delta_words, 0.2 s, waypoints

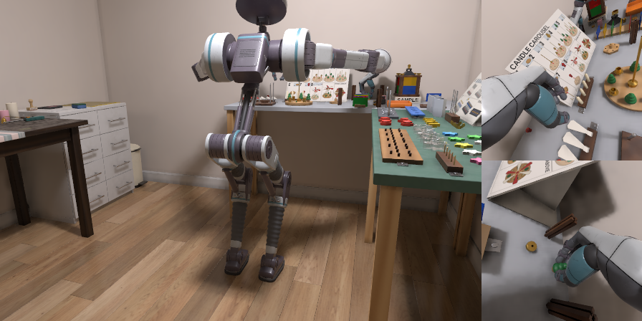R 882 194 2396, 28 95 15, -60 6 80, 15, tips 21 38 153, 33 75 154, 9 73 154. L 260 67 2400, 0 100 -1, -91 0 -41, 30, tips 21 -33 153, 34 -83 154, 9 -83 154. Base. Camera 1032, -1 26 97, 100 2 0

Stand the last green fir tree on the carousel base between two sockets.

R up 22 tipleft 1 close 15t501509498i499495499m500496498 L right 0 open 1t500501500i500499500m500500500 B500500500
